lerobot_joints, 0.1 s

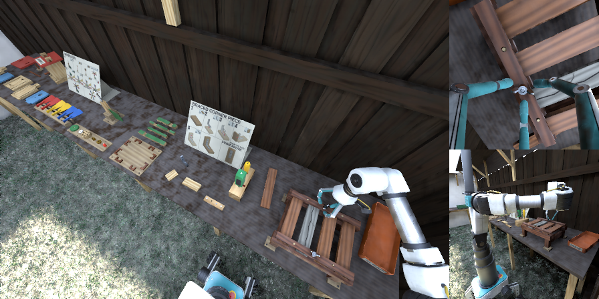R joints 99 48 -79 83 -91 102 89, 610 -244 156, 0 0 -100, -59 81 0, 40, tips 0 -29 199, 22 12 199, -22 12 199. Torso joints 245. Base. Camera 160 27 988, 49 29 -82, 50 -87 -1
{"j1.pos": 99.5, "j2.pos": 48.3, "j3.pos": -79.2, "j4.pos": 83.4, "j5.pos": -90.6, "j6.pos": 101.9, "j7.pos": 88.9, "grip.pos": 23, "thumb_x.pos": 0.0, "thumb_y.pos": -29.0, "thumb_z.pos": 199.1, "index_x.pos": 21.7, "index_y.pos": 12.3, "index_z.pos": 198.9, "middle_x.pos": -22.0, "middle_y.pos": 12.5, "middle_z.pos": 199.5, "t1.pos": 245.3, "forward.pos": 0.0, "left.pos": 0.0, "turn_left.pos": 0.0}

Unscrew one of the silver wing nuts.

{"j1.pos": 100.0, "j2.pos": 50.4, "j3.pos": -80.2, "j4.pos": 88.1, "j5.pos": -89.3, "j6.pos": 101.3, "j7.pos": 91.6, "grip.pos": 24, "thumb_x.pos": 0.0, "thumb_y.pos": -28.6, "thumb_z.pos": 199.2, "index_x.pos": 22.7, "index_y.pos": 13.0, "index_z.pos": 198.9, "middle_x.pos": -23.2, "middle_y.pos": 12.9, "middle_z.pos": 199.4, "t1.pos": 246.0, "forward.pos": 0.2, "left.pos": 0.0, "turn_left.pos": 0.0}
